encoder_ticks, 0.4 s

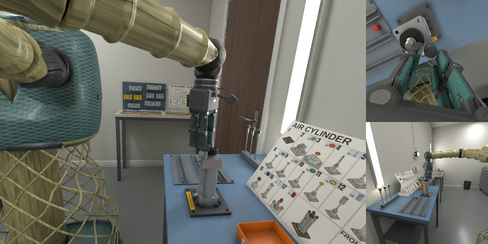R joints 122 74 59 120 97 86 85, 601 -415 219, 0 0 -100, -67 -74 0, 26. Torso joints 711. Base. Camera 471 -862 376, 16 96 -22, 99 -15 6
3432,2894,2720,3411,3151,3022,3017,26,711,0,0,2048

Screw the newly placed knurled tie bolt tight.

3440,2910,2714,3408,3149,3032,2484,26,711,0,0,2048
